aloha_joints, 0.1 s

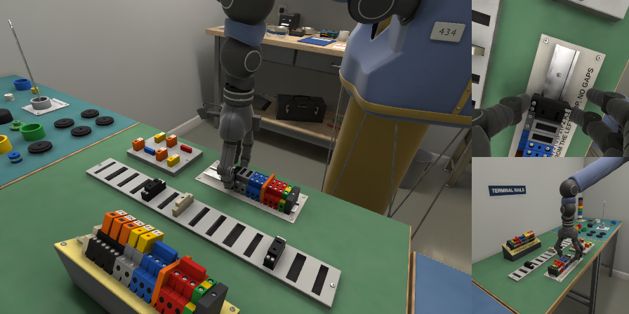R joints -25 113 7 130 -62 3 -38, 496 -522 40, 0 -1 -100, -100 9 0, 61, tips 0 -36 177, 15 58 178, -15 35 179. Torso joints 629. Camera 983 -429 418, -81 -15 -56, -21 98 5
[-0.444, 1.968, 0.127, 2.265, -1.091, 0.056, -0.662, 0.40, 0.000, -0.036, 0.177, 0.015, 0.058, 0.178, -0.015, 0.035, 0.179, 0.629]

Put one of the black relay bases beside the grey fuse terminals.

[-0.451, 1.968, 0.128, 2.263, -1.086, 0.051, -0.662, 0.30, 0.000, -0.025, 0.174, 0.015, 0.059, 0.178, -0.015, 0.018, 0.175, 0.629]
